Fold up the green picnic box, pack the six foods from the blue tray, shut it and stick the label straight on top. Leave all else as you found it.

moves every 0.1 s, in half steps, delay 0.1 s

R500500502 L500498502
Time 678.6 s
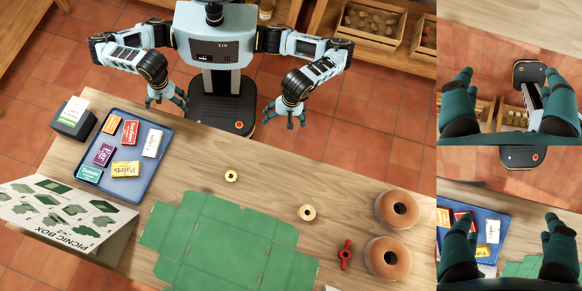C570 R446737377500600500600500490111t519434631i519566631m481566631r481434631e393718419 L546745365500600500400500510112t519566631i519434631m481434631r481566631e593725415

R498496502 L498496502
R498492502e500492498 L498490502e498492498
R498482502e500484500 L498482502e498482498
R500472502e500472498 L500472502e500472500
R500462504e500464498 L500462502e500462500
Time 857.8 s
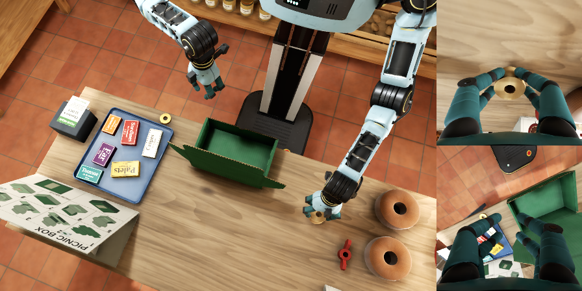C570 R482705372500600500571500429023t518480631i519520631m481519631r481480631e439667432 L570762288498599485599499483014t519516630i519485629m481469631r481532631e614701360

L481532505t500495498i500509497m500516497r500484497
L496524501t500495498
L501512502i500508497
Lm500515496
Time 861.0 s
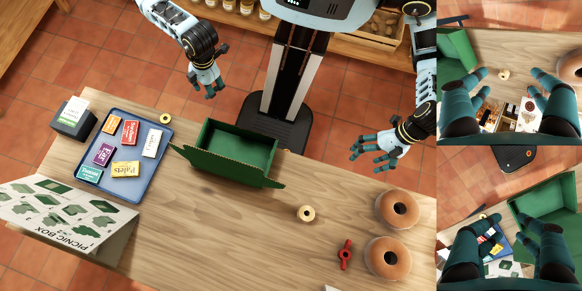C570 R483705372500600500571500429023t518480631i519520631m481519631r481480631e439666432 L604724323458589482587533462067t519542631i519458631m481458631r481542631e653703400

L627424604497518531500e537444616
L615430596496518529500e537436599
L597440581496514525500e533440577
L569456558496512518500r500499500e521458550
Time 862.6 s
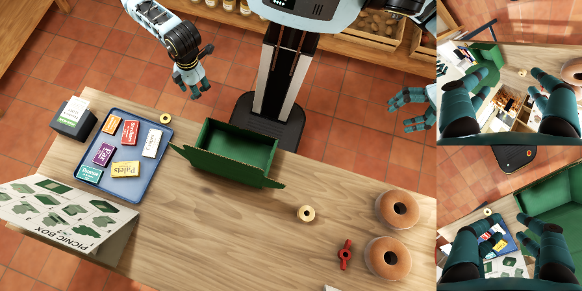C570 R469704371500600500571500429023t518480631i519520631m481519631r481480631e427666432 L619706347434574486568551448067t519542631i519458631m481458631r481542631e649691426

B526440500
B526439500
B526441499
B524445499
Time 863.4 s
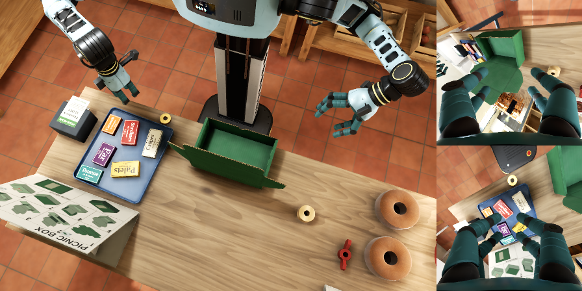C570 R419705368501600500570500429023t518480631i519520631m481519631r481480631e379667429 L569706344435574486569551448067t519542631i519458631m481458631r481542631e600691423

hold
hold
hold
hold
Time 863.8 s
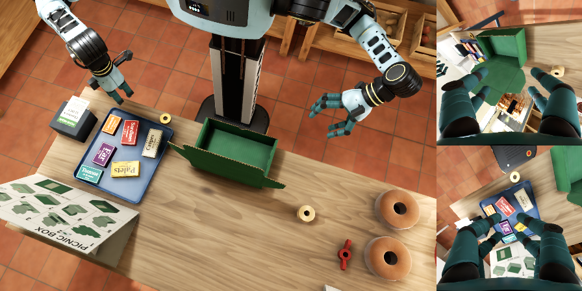C570 R417705368500600500571500429023t518480631i519520631m481519631r481480631e374667428 L567706344434574486568551448067t519542631i519458631m481458631r481542631e595691423

hold
hold
hold
hold
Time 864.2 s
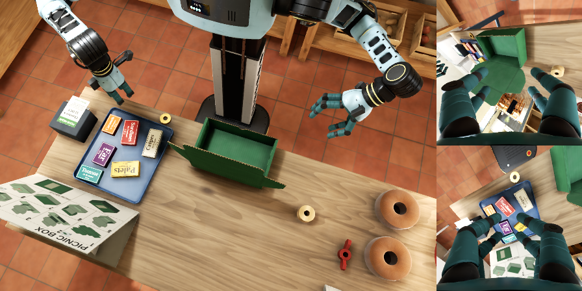C570 R417705368500600500570500429023t518480631i519520631m481519631r481480631e374667428 L566706344434574486568551448067t519542631i519458631m481458631r481542631e595691423

hold
R503500503
R501508502e500508500 L501508502e500508500
R499520503e500520500 L499520503e500520500
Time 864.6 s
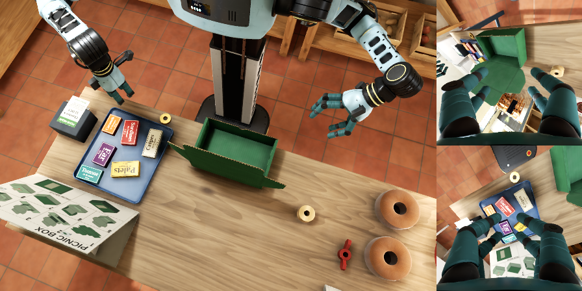C570 R417705368500600500570500429023t518480631i519520631m481519631r481480631e374667428 L567706344434574486568551448067t519542631i519458631m481458631r481542631e595691423

R499534503e500536500 L499534503e500536500
R499548503e500548500 L499548503e498548501
R501562502e501556502 L501562502e497554503
R501564502e501556502 L501564502e497556503
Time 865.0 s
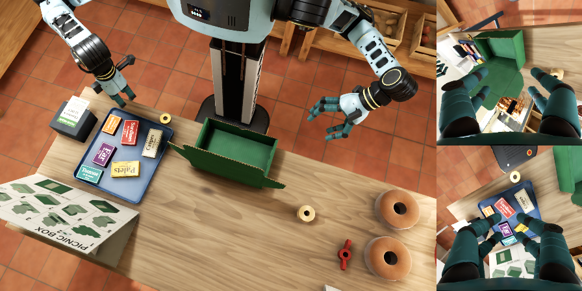C570 R417711368500600500570500429023t518480631i519520631m481519631r481480631e374671428 L567712344434574486568551448067t519542631i519458631m481458631r481542631e595696423

R501560502e501556502 L501560502e499554503
R501554502e500554500 L499554503e500554500
R501554502e500554500 L499554503e500554500
R501554502e500554500 L501554502e500554500
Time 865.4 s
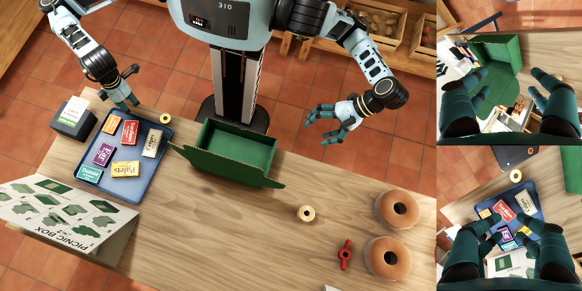C570 R417721368500600500570500429023t518480631i519520631m481519631r481480631e374681429 L567723344434574486568551448067t519542631i519458631m481458631r481542631e594705423

R499550503e500552500 L501550502e500554500
R499550503e500552500 L501550502e500554500
R499550503e500552500 L501550502e500554500
R501552502e500552500 L501552502e500552500
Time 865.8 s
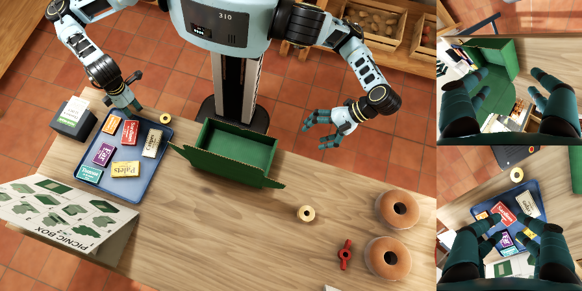C570 R417730368500600500570500429023t518480631i519520631m481519631r481480631e374690429 L567731344434574486568551448067t519542631i519458631m481458631r481542631e594714423

R501552502e500552500 L501552502e500552500
R501552502e500552500 L499552503e500552500
R501552502e500554500 L499552503e500552500
R501550502e500552500 L499550503e500552500
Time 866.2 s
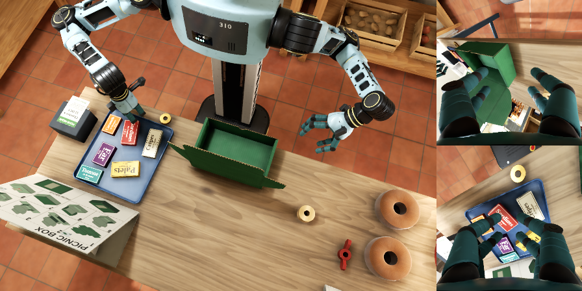C570 R417739368500600500570500429023t518480631i519520631m481519631r481480631e374698429 L567740344434574486568551448067t519542631i519458631m481458631r481542631e594722423

R501544502e499550498 L501544502e502550499
R501532502e499544496 L501532502e505546496
R501518502 L501518502
hold
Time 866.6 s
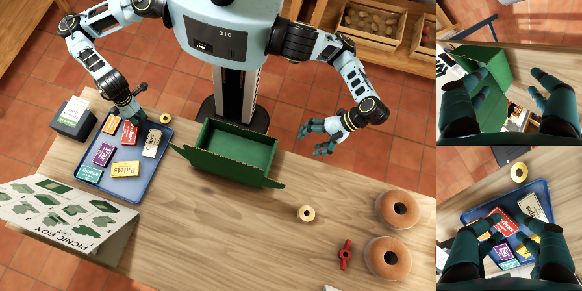C570 R417746368500600500570500429023t518480631i519520631m481519631r481480631e374707429 L567747344434574486569551448067t519542631i519458631m481458631r481542631e595731423

hold
hold
R492504496500486500500t500494500i500507500m500507500r500494500
R484506491500470500500t500482500i500518500m500519500r500482500
R472510483500448500500t500477500i500523500m500523500r500477500
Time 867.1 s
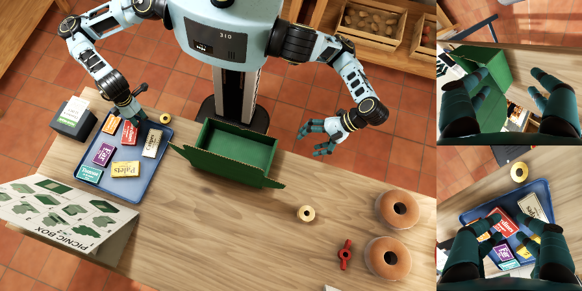C570 R417746368500600500572500430025t518479631i519521631m481521631r481479631e374708428 L567748344434574486568551448067t519542631i519458631m481458631r481542631e595733423

R466512478500432500500
R460516474498424501500i500511500r500489500
R460516474498422501500m500505500
R464512477498430501500
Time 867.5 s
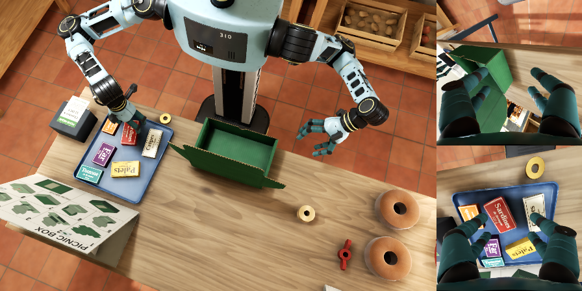C570 R412748364500600501591500458068t518457631i519542631m481542631r481458631e373708428 L567748344434574486568551448067t519542631i519458631m481458631r481542631e595733423

R472510483498444501500
R483506489498464501500
hold
hold
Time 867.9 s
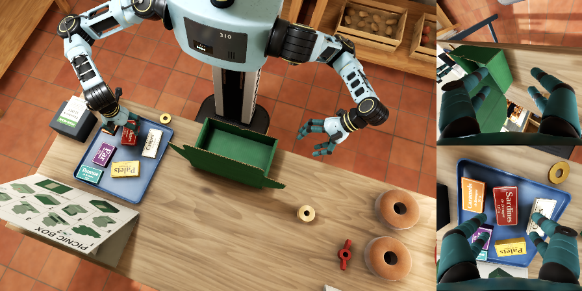C570 R407750361501600500600499492071t518456631i519544631m481544631r481456631e373708428 L567748344434574486568551448067t519542631i519458631m481458631r481542631e595733423

hold
hold
R499526503
R499554503
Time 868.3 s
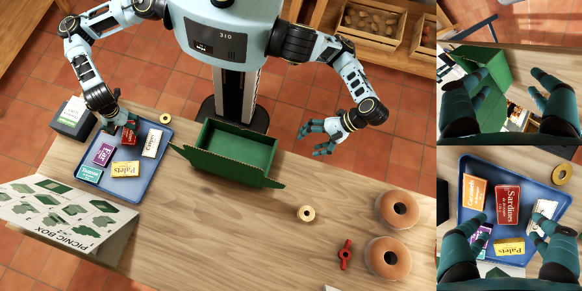C570 R407751360500600500600500495071t518456631i519544631m481544631r481456631e373708428 L567748344434574486568551448067t519542631i519458631m481458631r481542631e595733423

R497578503
R499584503
R500580504
R501568504
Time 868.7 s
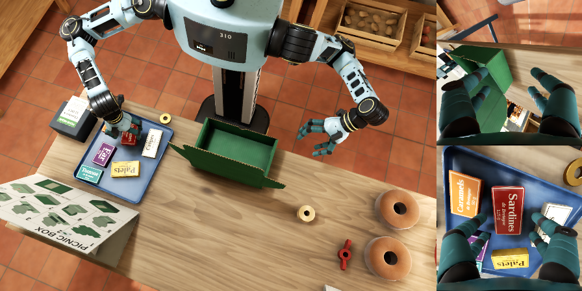C570 R406763360500600500600500494071t518456631i519544631m481544631r481456631e374710430 L567748344434574486568551448067t519542631i519458631m481458631r481542631e595733423

R501546504
hold
hold
hold
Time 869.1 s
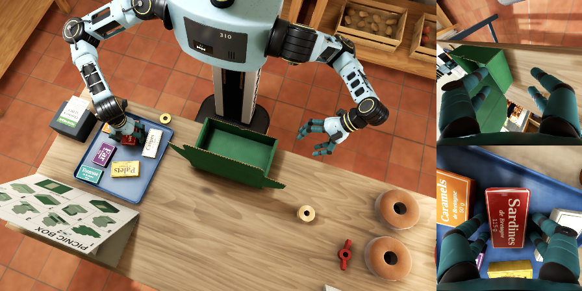C570 R406770361500600500600500495071t518456631i519544631m481544631r481456631e375713430 L567748344434574486568551448067t519542631i519458631m481458631r481542631e595733423

hold
Rt500505500i500496500m500495500r500505500
hold
Rt500505500i500495500m500495500r500505500
Rt500505500i500495500m500495500r500505500
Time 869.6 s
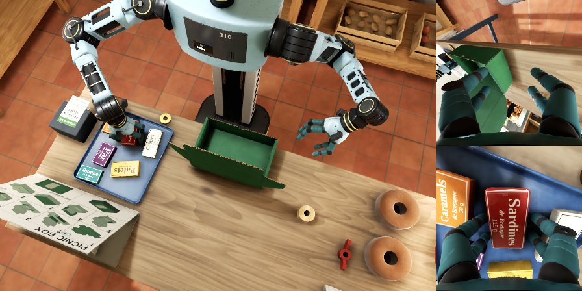C570 R406770361500600500600500494064t518461631i519541631m481540631r481460631e375713431 L567748344434574486568551448067t519542631i519458631m481458631r481542631e595733423

Rt500505500i500495500m500495500r500505500
Rt500505500i500495500m500495500r500505500
Rt500505500i500495500m500495500r500505500
Rt500501500i500499500m500499500r500501500
Rt500504499i500493499m500493499r500507499
Rt500508499i500487498m500487498r500513498
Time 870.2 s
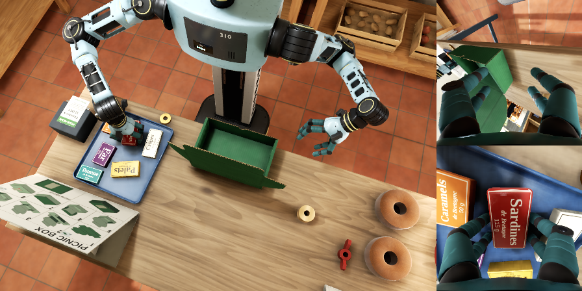C570 R406770361500600500600500494054t518465631i519536631m481536631r481465631e375713431 L567748344434574486568551448067t519542631i519458631m481458631r481542631e595733423

Rt500511498i500483497m500484497r500516497
hold
R501494502
R501470502
R503438501
R508404499500502500500
R525386499
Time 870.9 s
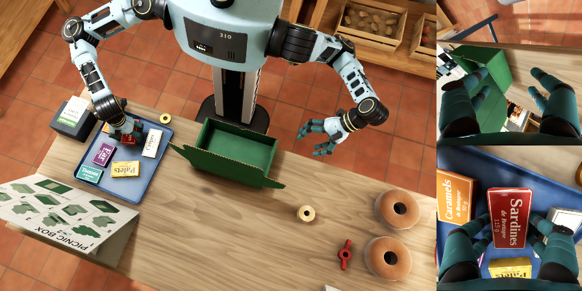C570 R406767361500600500600500494053t518466631i519535631m481535631r481466631e375712430 L567748344434574486568551448067t519542631i519458631m481458631r481542631e595733423

R569398496502508499500
R616422491502514499500e521502413
R653450485502520499500e530492386
R669468484500520500500e541478371
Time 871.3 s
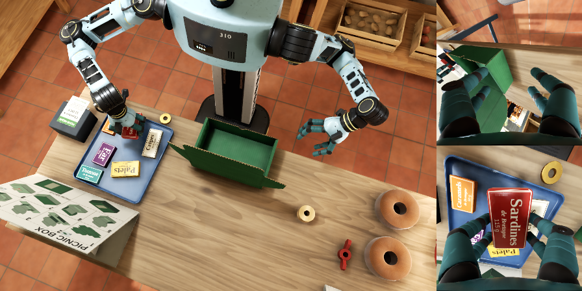C570 R415750360500600500600500490053t518466631i519535631m481535631r481466631e375710423 L567748344434574486568551448067t519542631i519458631m481458631r481542631e595733423

R675480482500520500500e554466364
R671484478500518500500e571468364
R667488472502516499500e587462367
R661490463501514497500e602472379
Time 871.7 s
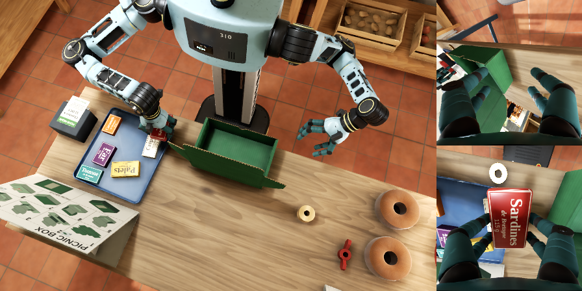C570 R443746356499600500598501479053t518466631i519535631m481535631r481466631e384706401 L567748343434574486568551448067t519542631i519458631m481458631r481542631e595733423

R654494455499512498500e615480391
R650496450
R647496447497506499500
R646496445499506496500
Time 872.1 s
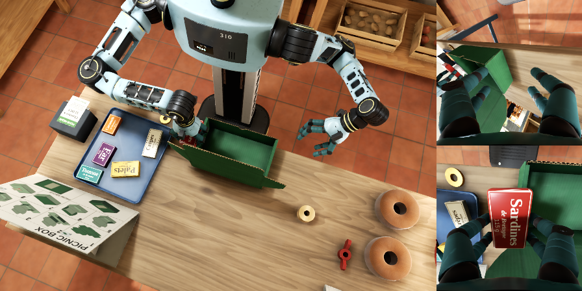C570 R469745349499600501596501472053t518466631i519535631m481535631r481466631e402703382 L567748343434574486568551448067t519542631i519458631m481458631r481542631e595733423

R646496445499506496500
R646498445497506497500
R640508447497506499500
R627522452497506499500
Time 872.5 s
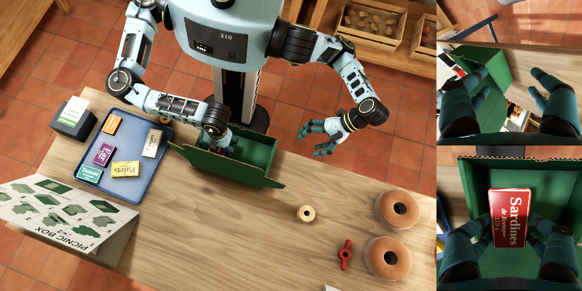C570 R493745339499600502595501469053t518466631i519535631m481535631r481466631e426701372 L567748343434574486569551448067t519542631i519458631m481458631r481542631e595733423

R591552468
R549580484
R518600496
R502604499
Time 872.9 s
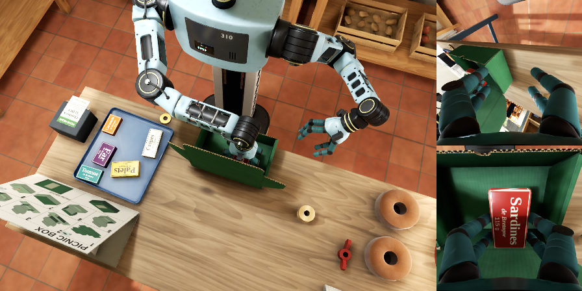C570 R511752333499600502594502467053t518466631i519535631m481535631r481466631e445701371 L567748343434574486568551448067t519542631i519458631m481458631r481542631e595733423

R499592503
R501572502497500499500
R501544504
hold
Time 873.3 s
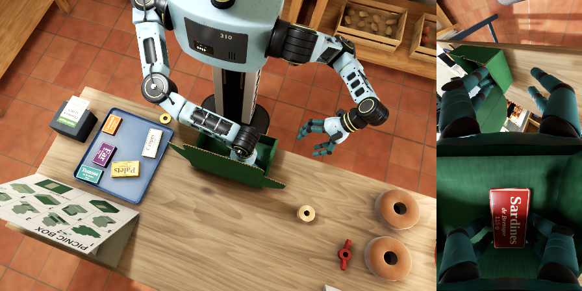C570 R511768332500600501594501466053t518466631i519535631m481535631r481466631e447709373 L567748344434574486568551448067t519542631i519458631m481458631r481542631e595733423

hold
hold
hold
R499498503500500500500
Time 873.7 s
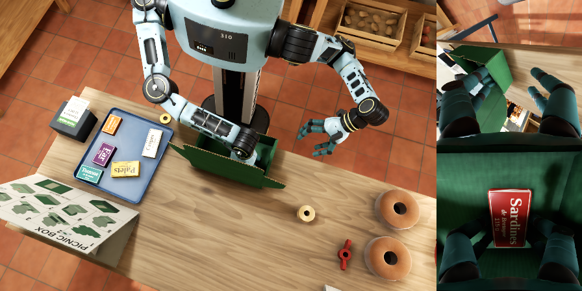C570 R511770332500600501594500466052t518466630i519535631m481535631r481466631e447710373 L567748344434574486568551448067t519542631i519458631m481458631r481542631e595733423

hold
hold
hold
R499498503500500500500
hold
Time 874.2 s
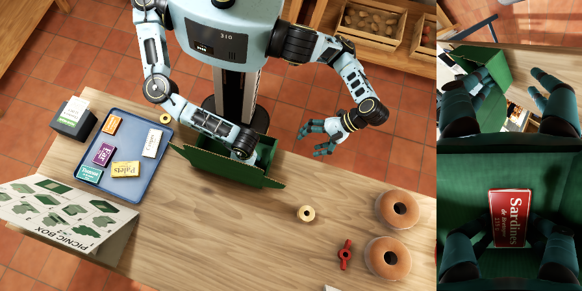C570 R511770332500600502594500466052t518466630i519535631m481535631r481466631e447710373 L567748344434574486568551448067t519542631i519458631m481458631r481542631e595733423

hold
hold
R499498503500500500500
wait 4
Rt500505500i500492499m500491499r500508499
Rt500501500i500499500m500499500r500501500
Rt500498500i500502500m500502500r500498500
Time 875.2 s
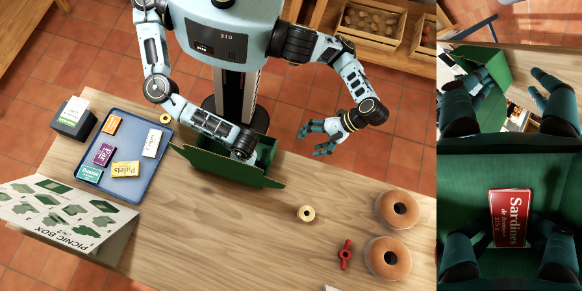C570 R511770332501600503594500466053t518466631i519535631m481535631r481466631e447710373 L567748344434574486568551448067t519542631i519458631m481458631r481542631e595733423

Rt500496500i500504500m500504500r500496500
Rt500491500i500509500m500509500r500491500
Rt500491500i500509500m500509500r500491500
Ri500505500m500506500r500494500
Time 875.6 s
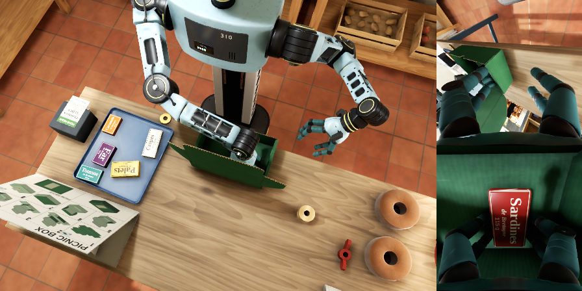C570 R511770332501600502594500466062t518461631i519540631m481539631r481461631e447710373 L567748344434574486568551448067t519542631i519458631m481458631r481542631e595733423

Rm500502500
hold
hold
R499488503496500501500
R499462503
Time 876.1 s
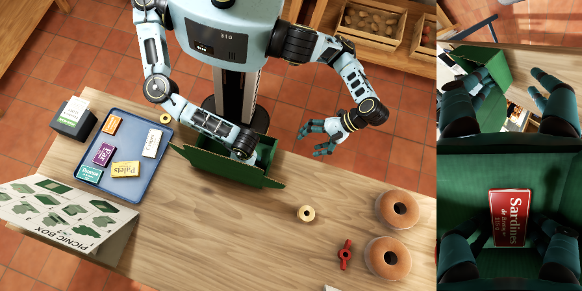C570 R511770332500600502594500466073t518455631i519545631m481545631r481456631e447710373 L567748344434574486568551448067t519542631i519458631m481458631r481542631e595733423

R497428503496500500500
R497394503
R480382510498504501500
R445392523500508500500
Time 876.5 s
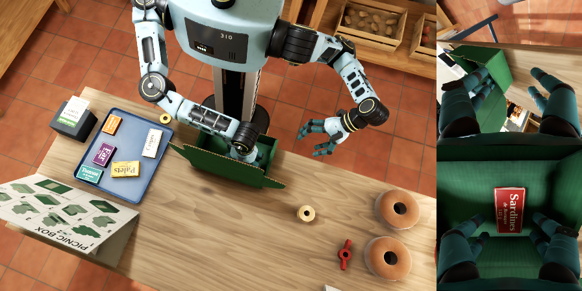C570 R511758332501600500594499466073t518455631i519545631m481545631r481456631e445706372 L567748344434574486568551448067t519542631i519458631m481458631r481542631e595733423

R404420540501516502500e397482498
R367454554501520502500e362502513
R344480563503524501500e342492527
R334496569503526501500e334494547
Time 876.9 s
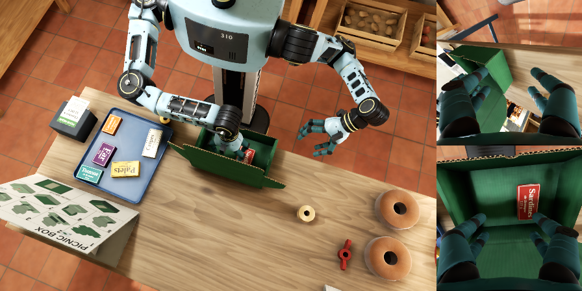C570 R496745338501600499591499458073t518455631i519545631m481545631r481456631e430702371 L567748344434574487568551448067t519542631i519458631m481458631r481542631e595733423

R332500571504528500500
R333502573504528500500
R332502565505530502500
R329504551503536503500
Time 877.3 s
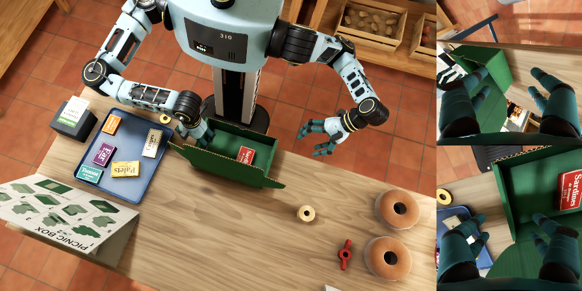C570 R468745349501600499583498445073t518455631i519545631m481545631r481456631e403702381 L567748344434574487568551448067t519542631i519458631m481458631r481542631e595733423

R329506523503546503500
R336512489503558501500
R344514454503568501500
R351516428503574501500e471488541
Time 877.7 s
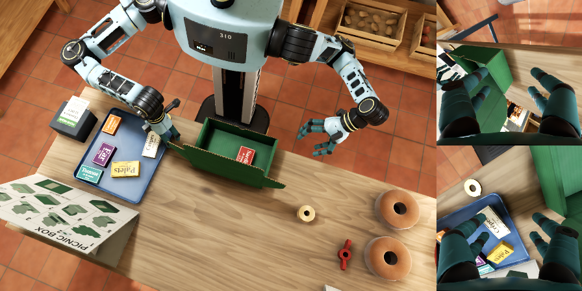C570 R441746352501600499566499425073t518455631i519545631m481545631r481456631e384703399 L567748344434574486568551448067t519542631i519458631m481458631r481542631e595733423

R359516414503578501500
R363516408501580502500
R373516413499574503500
R390514428499564503500
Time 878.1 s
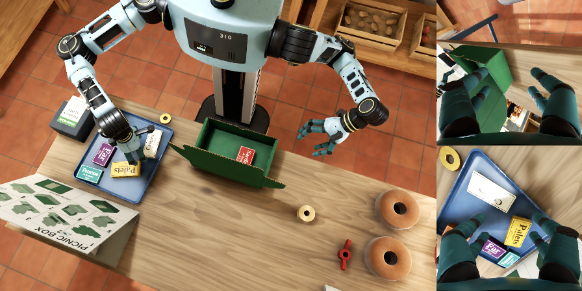C570 R418749337501600501527501404073t518455631i519545631m481545631r481456631e380701404 L567748343434574486568551448067t519542631i519458631m481458631r481542631e595733423

R418510447499546503500
R453506471499528503500
hold
hold
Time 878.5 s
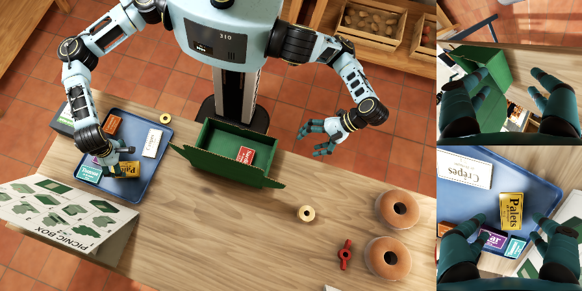C570 R405750329501600501502501400073t518455631i519545631m481545631r481456631e382701401 L567748344434574486568551448067t519542631i519458631m481458631r481542631e595733423

hold
R498500501498500501500
R498502501
R500524500
R503552501
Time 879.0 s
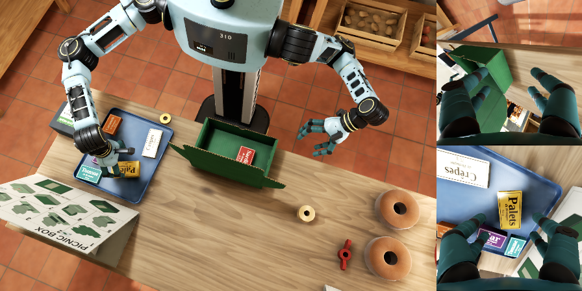C570 R405751328500600500501500400073t518455631i519545631m481545631r481456631e382701401 L567748344434574486568551448067t519542631i519458631m481458631r481542631e595733423

R505574502
R503582503
R501580504
R501572502e507520502
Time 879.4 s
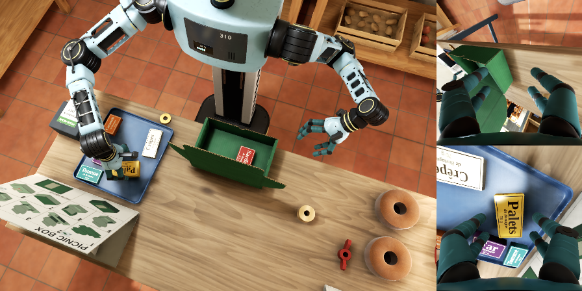C570 R405761328500600500501500400073t518455631i519545631m481545631r481456631e383705401 L567748344434574486568551448067t519542631i519458631m481458631r481542631e595733423

R499548503
R501526502
hold
hold
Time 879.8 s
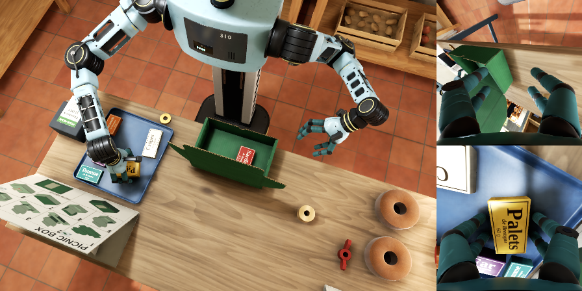C570 R405770328500600500501500400073t518455631i519545631m481545631r481456631e384708401 L567748344434574486568551448067t519542631i519458631m481458631r481542631e595733423

hold
Rt500506500i500495500m500495500r500505500
hold
Rt500506500i500495500m500495500r500505500
Rt500506500i500495500m500495500r500505500
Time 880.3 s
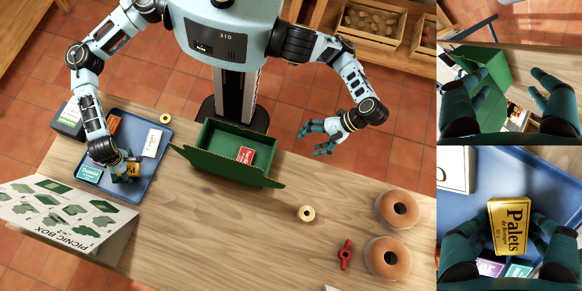C570 R405771328500600500501500400066t518459631i519542631m481542631r481458631e384708401 L567748344434574486568551448067t519542631i519458631m481458631r481542631e595733423

Rt500505500i500495500m500495500r500505500
Rt500505500i500495500m500495500r500505500
Rt500505500i500495500m500495500r500505500
Rt500505500i500495500m500495500r500505500
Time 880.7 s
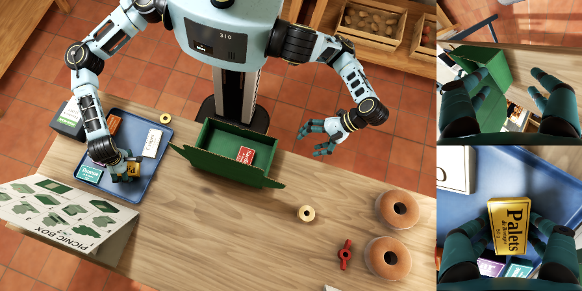C570 R405771328500600500501500400055t518465631i519537631m481537631r481463631e384708401 L567748344434574486568551448067t519542631i519458631m481458631r481542631e595733423

Rt500499500i500499500m500499500r500505500
Rr500505500
R499500503t500502500i500498500m500498500r500502500
Rt500507499i500491499m500491499r500508499
Rt500510499i500485498m500485498r500514498
Rt500511498i500483497m500483497r500516497
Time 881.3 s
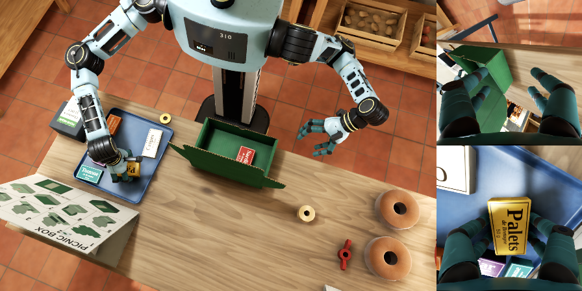C570 R405770328500600500501500400052t518467631i519535631m481536631r481467631e384708401 L567748344434574486568551448067t519542631i519458631m481458631r481542631e595733423

hold
R501484502
R501454502
R507418506500496500500
R516386515500490500500
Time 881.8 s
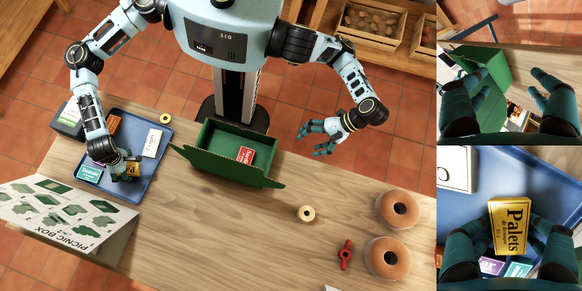C570 R405768328500600500501500400050t518468631i519534631m481535631r481468631e384707401 L567748343434574486568551448067t519542631i519458631m481458631r481542631e595733423

R543384535500474500500
R586408564500450500500
R622442591500428500500e488482513
R643466609502414499500
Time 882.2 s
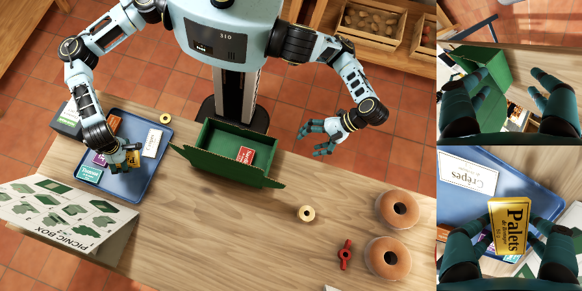C570 R411751333500600499514499401050t518468631i519534631m481535631r481468631e381702403 L567748344434574487568551448067t519542631i519458631m481458631r481542631e595733423

R652480610502410499500
R659486600504412499500
R664488573502418499500
R667490536504428499500
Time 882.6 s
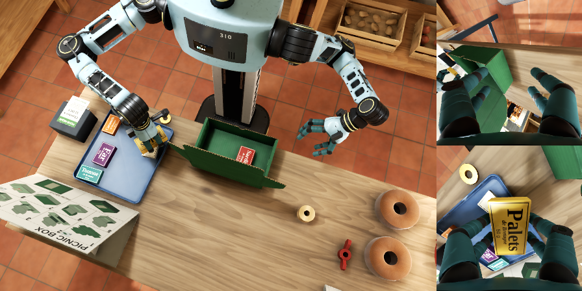C570 R436746349500600499559499419050t518468631i519534631m481535631r481468631e381701402 L567748344434574486568551448067t519542631i519458631m481458631r481542631e595733423

R669492501502440499500
R667494474502450499500
R664496460499458498500
R660502455499460498500e637488416
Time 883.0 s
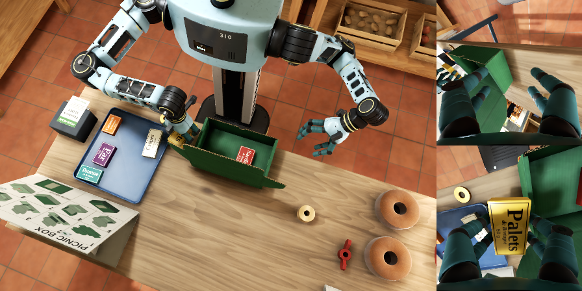C570 R463745352499600500584501446050t518468631i519534631m481535631r481468631e396703386 L567748343434574486568551448067t519542631i519458631m481458631r481542631e595733423

R639520461499466496500
R599556474499476498500
R555588486
R522610496497494497500
